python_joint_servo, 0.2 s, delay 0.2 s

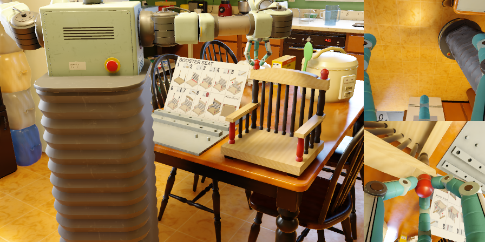R joints 89 85 -80 94 -132 123 91, 379 -566 344, 0 0 -100, 56 83 0, 23, tips 0 -20 145, 16 10 144, -17 10 145. L joints 115 42 -98 91 -113 122 -83, 511 253 464, 0 0 -100, 0 -100 0, 142, tips 0 82 147, 71 -41 147, -71 -41 147. Torso joints 469. Base. Camera -1219 -295 712, 93 2 -36, 2 -100 -2
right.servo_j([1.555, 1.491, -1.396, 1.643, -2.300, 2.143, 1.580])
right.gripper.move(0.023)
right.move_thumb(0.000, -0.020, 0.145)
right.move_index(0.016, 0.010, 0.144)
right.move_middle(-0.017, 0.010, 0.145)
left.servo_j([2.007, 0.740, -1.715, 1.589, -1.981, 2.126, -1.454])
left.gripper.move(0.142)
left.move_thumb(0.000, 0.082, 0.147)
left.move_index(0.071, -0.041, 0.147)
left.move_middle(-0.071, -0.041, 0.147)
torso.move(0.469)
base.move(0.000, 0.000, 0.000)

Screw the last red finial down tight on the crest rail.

right.servo_j([1.471, 1.489, -1.300, 1.639, -2.314, 2.158, 2.618])
right.gripper.move(0.010)
right.move_thumb(0.000, -0.018, 0.144)
right.move_index(0.013, 0.008, 0.143)
right.move_middle(-0.013, 0.008, 0.143)
left.servo_j([2.007, 0.741, -1.714, 1.590, -1.981, 2.126, -1.454])
